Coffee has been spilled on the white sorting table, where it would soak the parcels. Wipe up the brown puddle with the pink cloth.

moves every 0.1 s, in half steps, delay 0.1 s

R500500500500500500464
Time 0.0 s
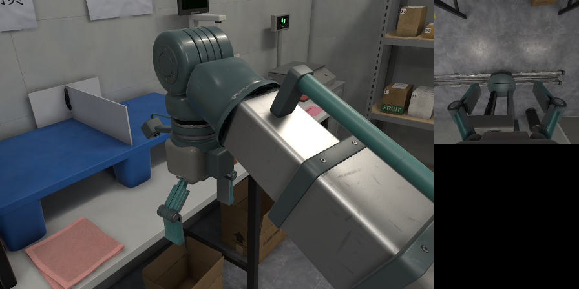C526 R492580345500600500563500577096e506533327

R492504507
R478512515
R456522533
R434534548
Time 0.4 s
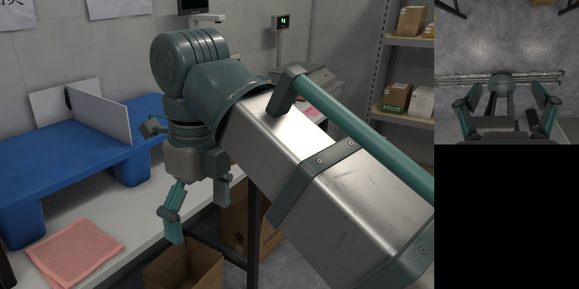C526 R489581347500600500563500577078e504535329

R414542562
R400550572
R391554579
R387556581
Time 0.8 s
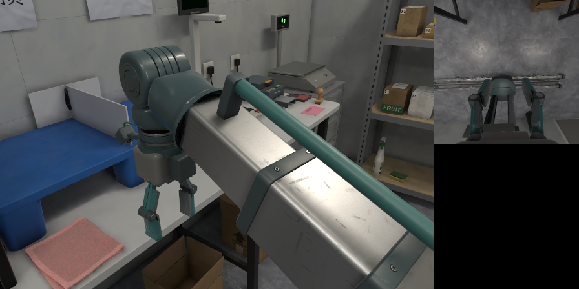C526 R477587355500600500563500577060e494538336

R386558583
R386558583
R387558581
R387558581
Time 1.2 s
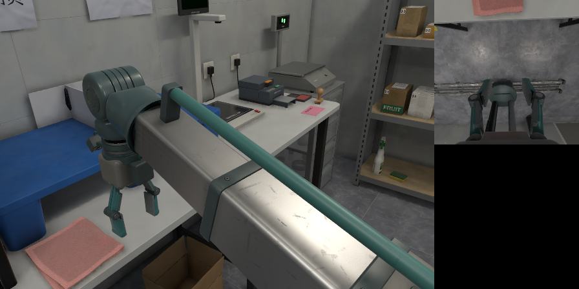C526 R459596368500600500563500577060e477545349

R387556581
R387556581
R387558581
R387558581
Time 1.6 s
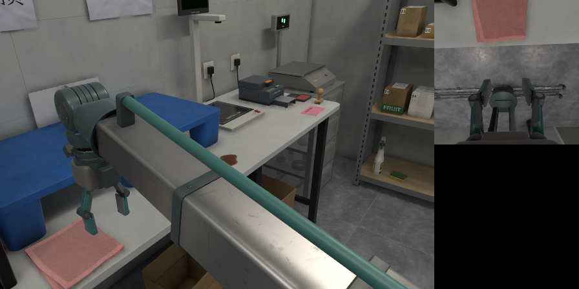C526 R441605381500600500563500577060e460552362

R390564580
R391568579
R399582574
R406592569
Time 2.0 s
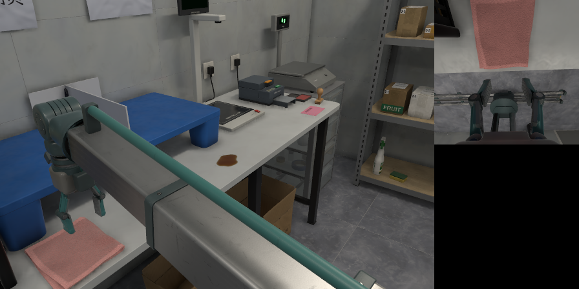C526 R424615394500600500563500577060e443560375

R418602559
R433604549
R450594536
R465578526
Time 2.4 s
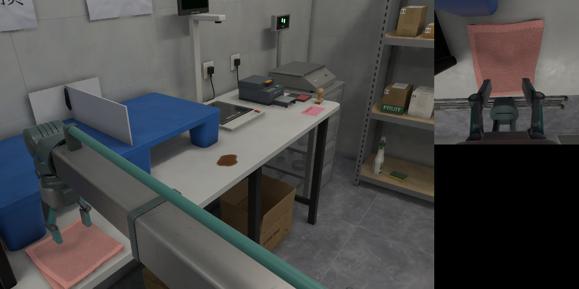C526 R411631403500600500563500577060e430574385

R479552516
R489530507
hold
hold
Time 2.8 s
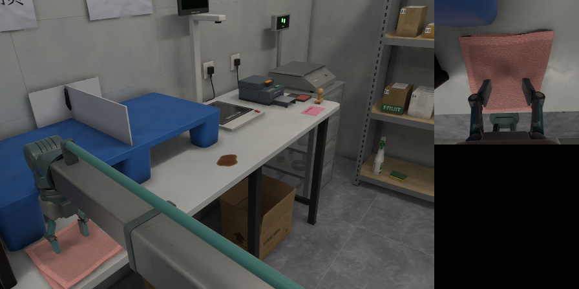C526 R407640405500600500563500577060e425583388

R500500500
hold
hold
R500502500
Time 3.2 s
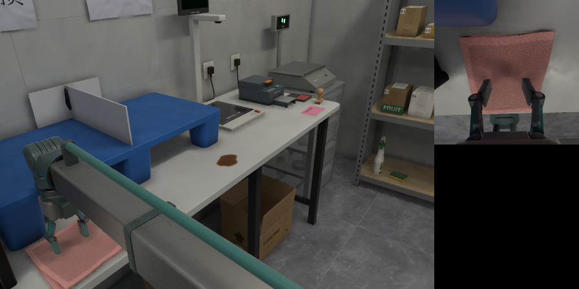C526 R407640405500600500563500577060e425583388

R500508500
R500512500
R500514500
R500516500
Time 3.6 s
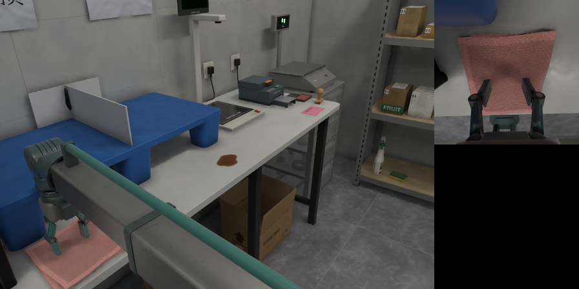C526 R407641405500600500563500577060e425584388

R500516500
R500516500
R500516500
R500516500
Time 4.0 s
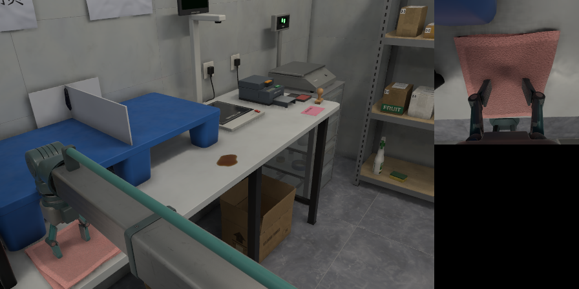C526 R407643405500600500563500577060e425586388

R500516500
R500500500
hold
hold
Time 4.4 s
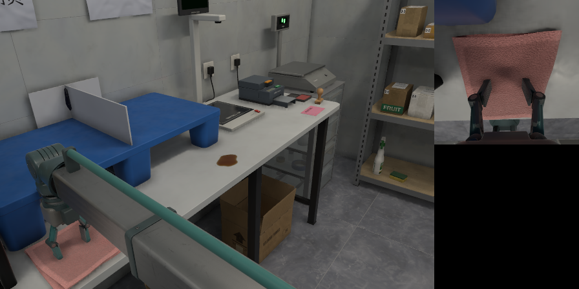C526 R407644405499600501563500577060e425587388

hold
hold
hold
R500502500
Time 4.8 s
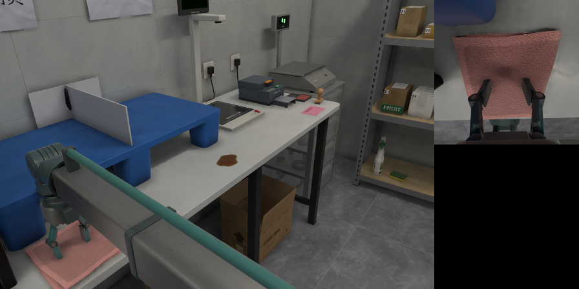C526 R407644405500600500563500577060e425587388

R500504500
R500506500500500500490
R500508500
R501506498500500500490
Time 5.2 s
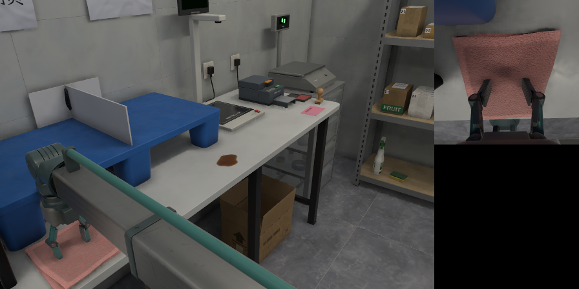C526 R407644405500600500563500577059e425587388

hold
R503508499500500500490
R504508498500500500490
R504508498500500500490
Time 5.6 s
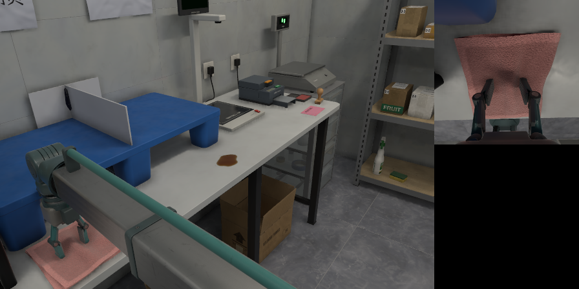C526 R407644405499600501563500577050e425587388

R504508498498500499490
R504508498
R504506498
R504508498500500500490
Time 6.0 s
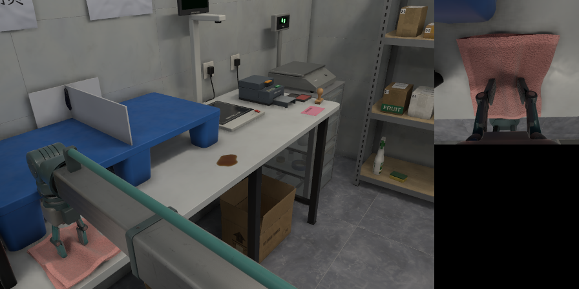C526 R408643405499600500563500577041e426586388

R504508498500500500490
R504508498500500500490
R504510498500500500490
R504508498498500499490
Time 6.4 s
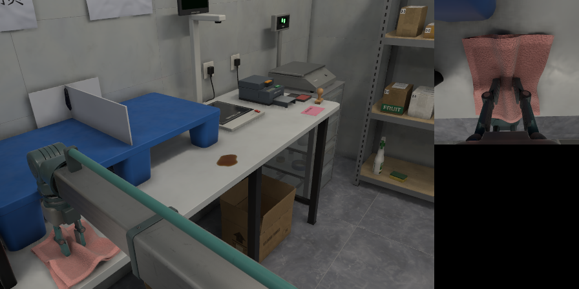C526 R408643405499600501563500577024e426586387

R504508498499500497490
R501508498499500497491
R500508500500500500494
R500508500500500500495
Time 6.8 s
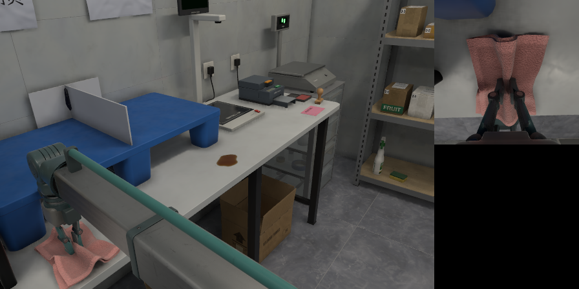C526 R409643404500600500563500577007e427586387

hold
hold
R501494498
R502478497
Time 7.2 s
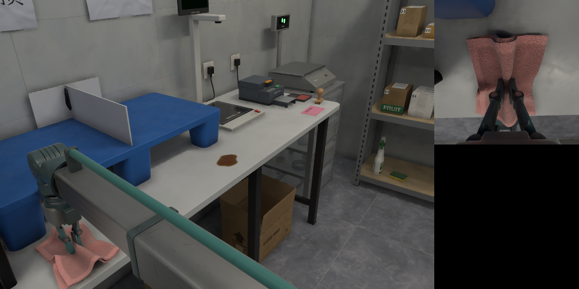C526 R409643404500600500563500577007e427586387

R505452496
R506430494
R508414493
R508412493
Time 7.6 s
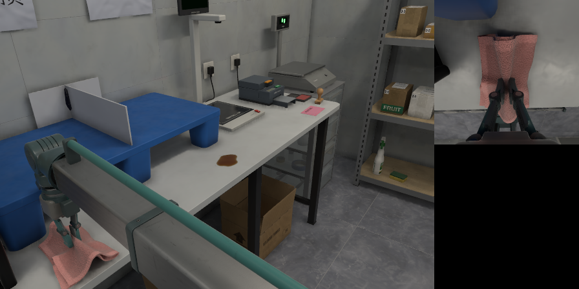C526 R409634403500600500563500577007e428578386

R507426495
R505442496
R504466498
hold
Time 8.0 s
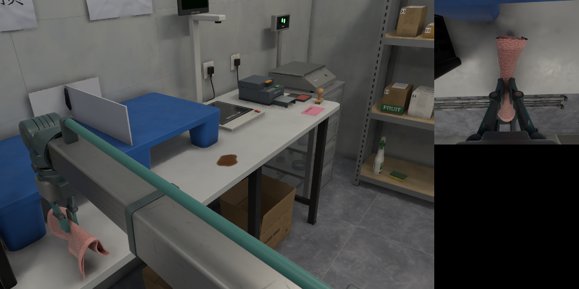C526 R410624403500600500563500577007e429569385

hold
hold
hold
hold
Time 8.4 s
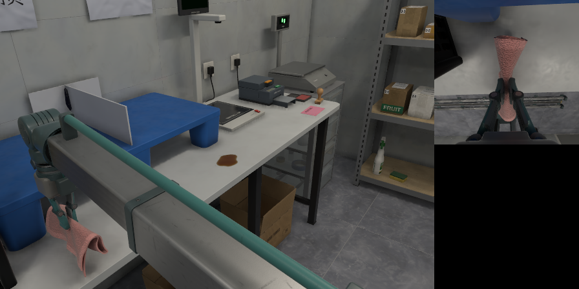C526 R411623403500600500563500577007e429568385

B500498500
B500492500
B500482500
B500470500
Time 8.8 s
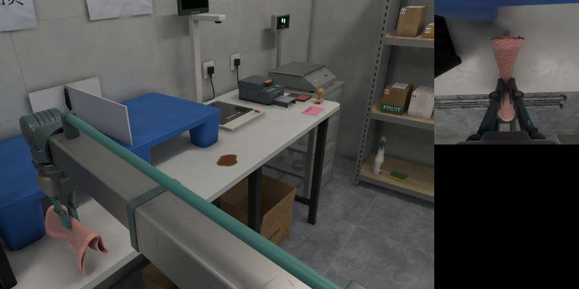C526 R413623405500600501563500577007e431568388

B500460500
B500452500
B499445501
B499439501
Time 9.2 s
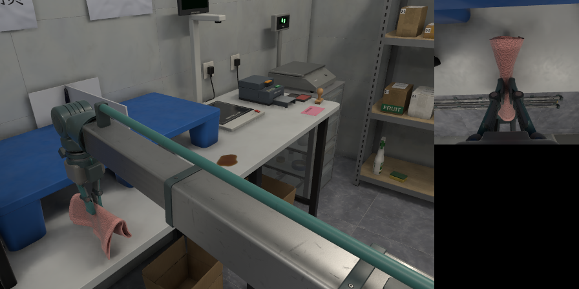C526 R425623420500600500563500577007e443568403

B500434500
B500432500
B500431501
B499431501
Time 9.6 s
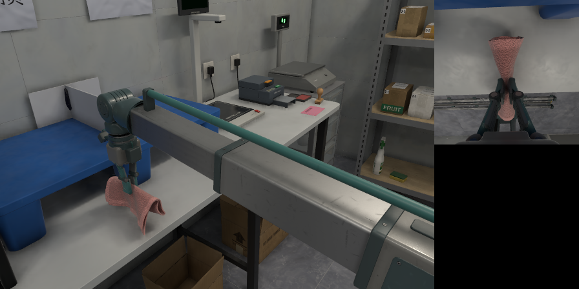C526 R441623439500600500563500577007e457568419

B499433500
B500437500
B500443500
B499450500
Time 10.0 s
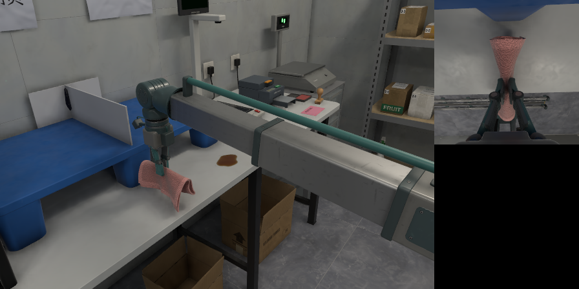C526 R458623461500600500563500578007e475568441

B499458500
B500467501
B500476501
B500487500
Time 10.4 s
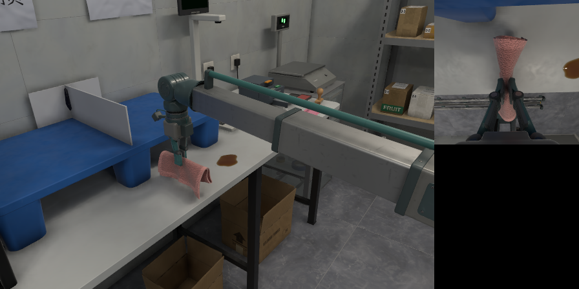C526 R470623474500600500563500578007e488568457

hold
hold
hold
hold
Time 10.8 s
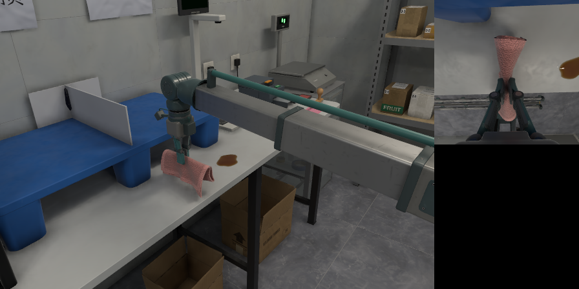C526 R470623475500600500563500578007e488568458

hold
hold
hold
R511500509
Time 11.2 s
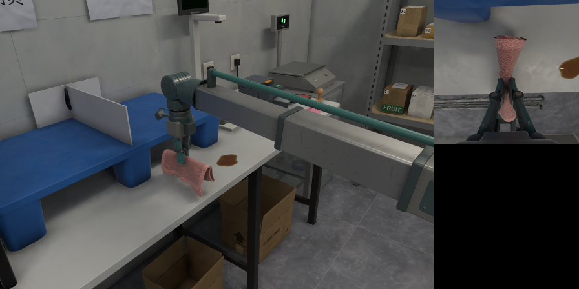C526 R470623475500600500563500578007e489568458

R523500520
R541500537
R557502550
R570510563
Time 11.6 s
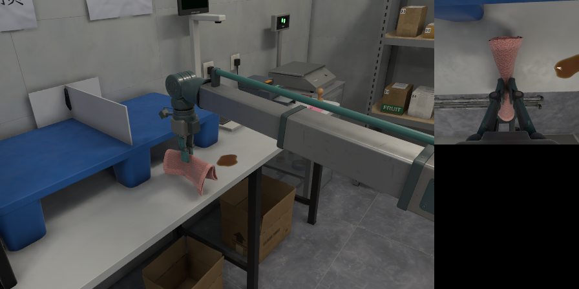C526 R474623479500600500563500578007e491568460

R578524569500502500500
R579544572
R572562568
R557572558
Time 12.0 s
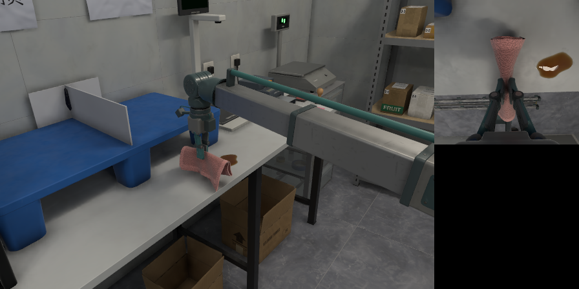C526 R487629491500600500564500577007e504573472

R543576545
R530566533
R519552522
R511532513
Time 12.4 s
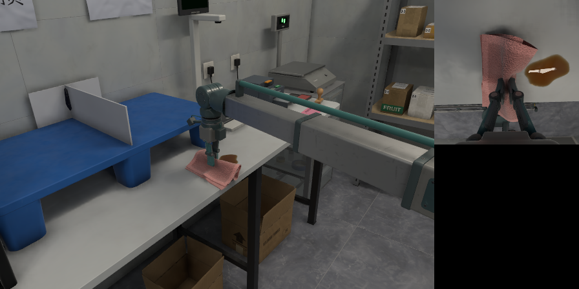C526 R493640497500600500564500577007e509583477

hold
hold
hold
hold
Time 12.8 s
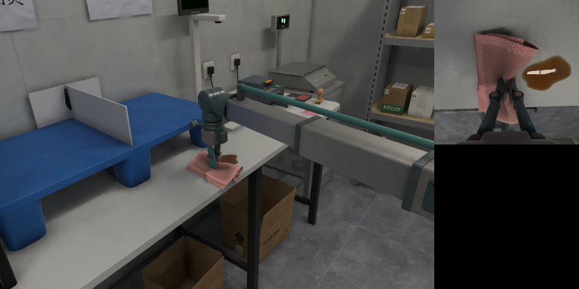C526 R494641498500600500564500577007e509584478

R500502500
R506502506
R517504519
R529504535
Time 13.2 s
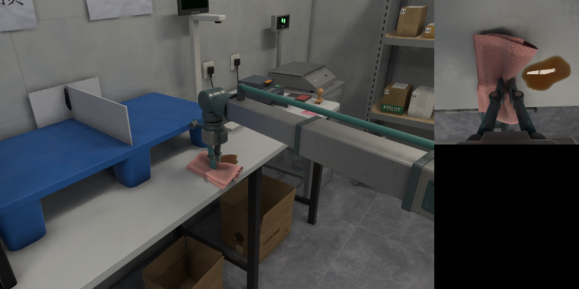C526 R494641498500600500564500577007e510584478

R536504546
R540504550
R544504552
R546504553
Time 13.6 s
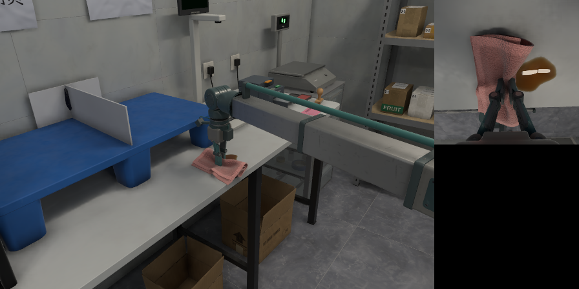C526 R500642505500600500564500577007e514585483

R546504553
R546506556
R545506555
R545506555
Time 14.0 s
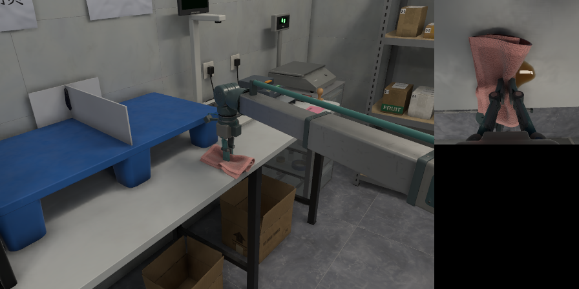C526 R507642513499600500564500577007e520585491

R545504555
R546506556
R546506556
R545506558
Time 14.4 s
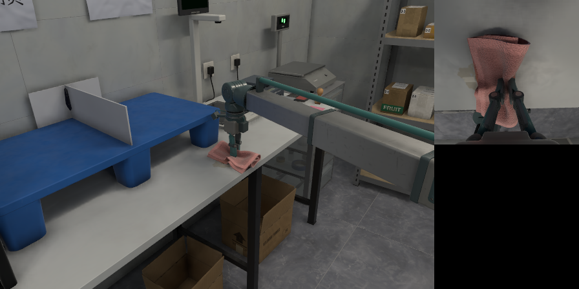C526 R513642521499600500564501577007e526585499

R541506558
R528506557
R510506552
R484506532
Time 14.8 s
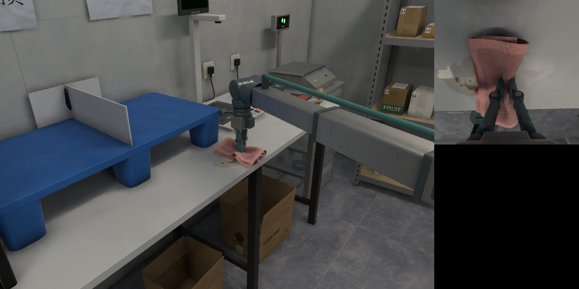C526 R519642530499600500564501577007e531585507

R460506505
R443506475
R433508448
R428508432
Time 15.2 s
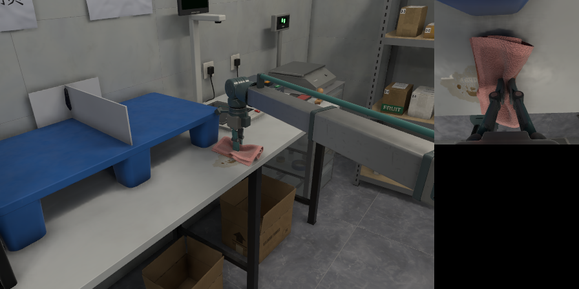C526 R513642530500600500564500577007e525585508

R429506423
R429506418
R430508417
R431508415
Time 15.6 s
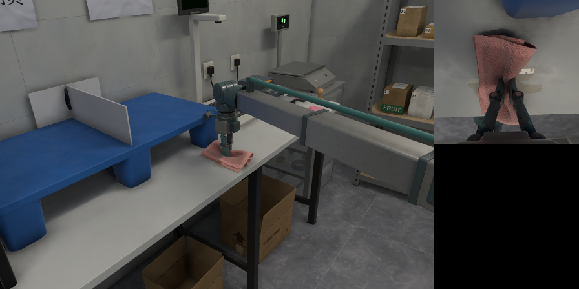C526 R504642520500600501564500577007e519585500

R434508414
R445508414
R469508413
R499508417
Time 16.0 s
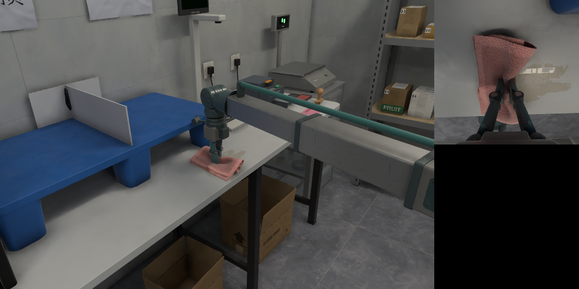C526 R494642506500600501564499577007e509585485

R532508426
R558508450
R573508481
R578508517
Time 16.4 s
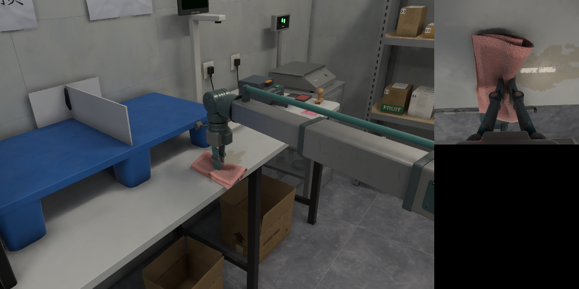C526 R500642497499600501564500577007e516586477

R577508546
R574508565
R571508574
R569508578
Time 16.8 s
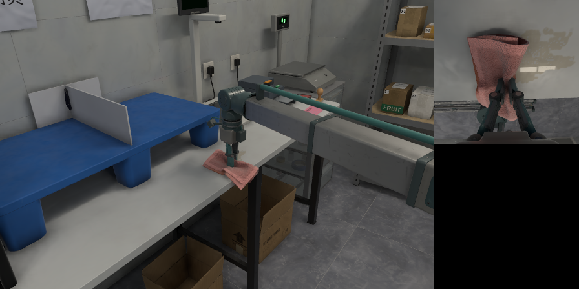C526 R511642505499600500564501577007e526586484

R568508580
R568508582
R568508582
R566508583
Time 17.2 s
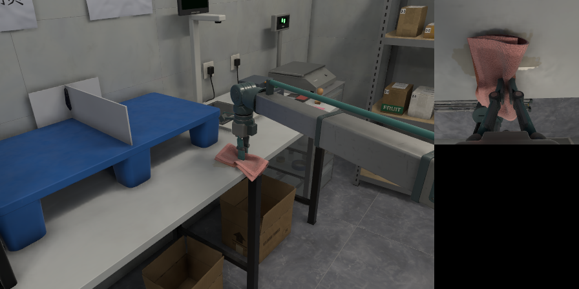C526 R522642517499600500564501577007e535586496

R561508583
R543508575
R520508562
R489506535
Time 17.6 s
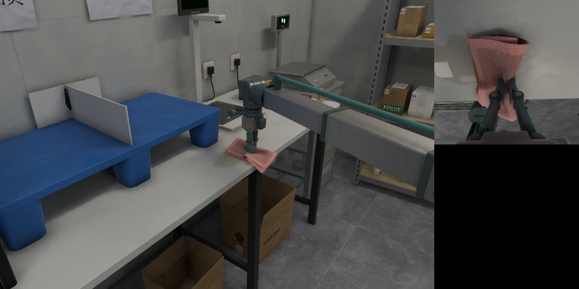C526 R529642529499600500564501577007e541586507

R463508504
R444508473
R432508445
R428508429
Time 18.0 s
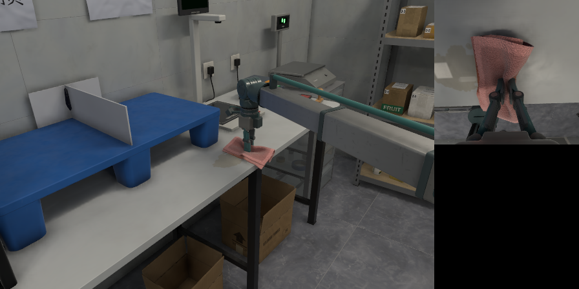C526 R524642529500600500564500577007e537586508

R430508421
R429508418
R430508417
R428508416
